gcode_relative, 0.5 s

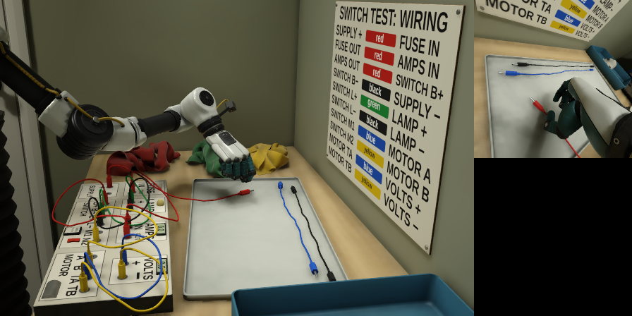R 392 -640 45, 8 -3 -100, -30 -95 0, 11, tips 18 29 106, 17 66 108, 6 44 74, -10 40 66, -21 39 59. Base. Camera -703 -1116 503, 87 38 -31, 40 -92 0

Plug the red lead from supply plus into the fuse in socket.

G91 G1 X3.4 Y-0.6 Z-20.6 A0.2 B0.0 C-10.5 S11.2
